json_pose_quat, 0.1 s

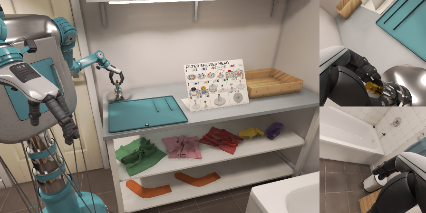R 524 -216 1229, 0 0 -100, 100 0 0, 96, tips 15 -12 123, 21 106 124, 4 106 125. L -58 667 913, 1 0 -100, -78 -63 -1, 30, tips 15 -23 124, 24 -68 126, 6 -68 126. Base. Camera 898 -427 1465, -43 77 -47, 88 48 -3
{"right": {"position": [0.524, -0.216, 1.229], "rotation": [0.001, -0.707, -0.707, 0.000], "gripper": 0.096, "thumb": [0.015, -0.012, 0.123], "index": [0.021, 0.106, 0.124], "middle": [0.004, 0.106, 0.125]}, "left": {"position": [-0.058, 0.667, 0.913], "rotation": [0.003, -0.903, 0.430, -0.004], "gripper": 0.030, "thumb": [0.015, -0.023, 0.124], "index": [0.024, -0.068, 0.126], "middle": [0.006, -0.068, 0.126]}, "base": [0.000, 0.000, 0.000]}

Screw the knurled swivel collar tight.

{"left": {"position": [-0.059, 0.666, 0.912], "rotation": [0.002, -0.902, 0.431, -0.004], "gripper": 0.012, "thumb": [0.017, -0.045, 0.118], "index": [0.022, -0.056, 0.122], "middle": [0.006, -0.057, 0.121]}}
